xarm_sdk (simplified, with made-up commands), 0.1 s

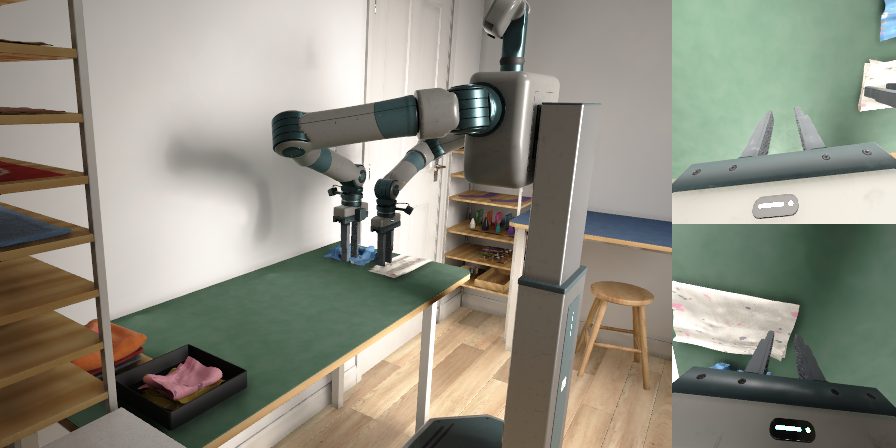R 465 -61 830, -1 -2 -100, -2 100 -2, 37. L 461 163 903, 0 0 -100, 1 -100 0, 40. Base. Camera -464 1469 1396, 58 -78 -24, -80 -61 2
right.set_servo_cartesian([465.5, -60.5, 829.9, -178.6, -0.6, -179.0])
right.set_gripper_position(244)
left.set_servo_cartesian([461.1, 163.0, 903.3, 179.8, -0.2, 0.7])
left.set_gripper_position(265)
base.move(0.0, 0.0, 0.0)

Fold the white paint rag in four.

right.set_servo_cartesian([464.2, -60.4, 808.1, -178.7, -0.6, -179.0])
base.move(0.0, 0.2, 0.0)
